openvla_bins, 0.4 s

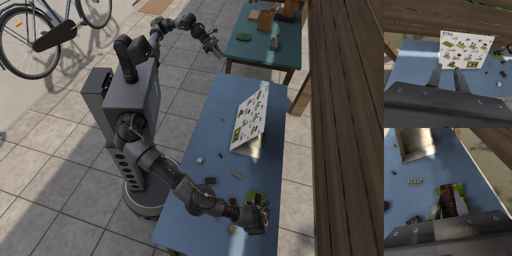R 338 377 1110, 30 -20 93, 93 29 -24, 31. L 184 -454 1351, 72 67 20, -49 69 -54, 30. Base. Camera 1170, 0 -62 -79

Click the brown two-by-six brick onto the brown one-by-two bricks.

128 131 132 128 128 128 50 128 128 128 128 128 128 69 128 128 128
